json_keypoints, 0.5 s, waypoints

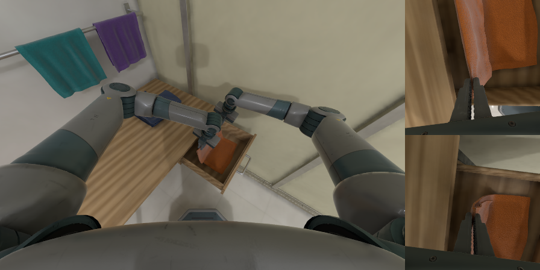R 678 -102 814, 14 19 -97, -55 -80 -23, 5. L 520 9 813, 13 19 -97, -56 -80 -23, 5. Base. Head 0 54. Camera 130 0 1484, 58 0 -82, 0 -100 0
{"right": {"points": [661.8, -124.4, 931.2, 685.1, -92.1, 817.3, 671.3, -112.1, 811.5]}, "left": {"points": [503.7, -14.1, 930.1, 512.6, -1.4, 810.5, 526.8, 19.0, 816.4]}, "base": [0.0, 0.0, 0.000], "head": [0.001, 0.951]}

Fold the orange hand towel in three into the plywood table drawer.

{"right": {"points": [642.9, -157.3, 929.1, 668.2, -120.9, 817.1, 657.0, -136.9, 811.3]}, "left": {"points": [483.8, -47.0, 927.3, 496.3, -29.5, 808.5, 511.1, -8.1, 816.3]}, "head": [0.001, 0.950]}
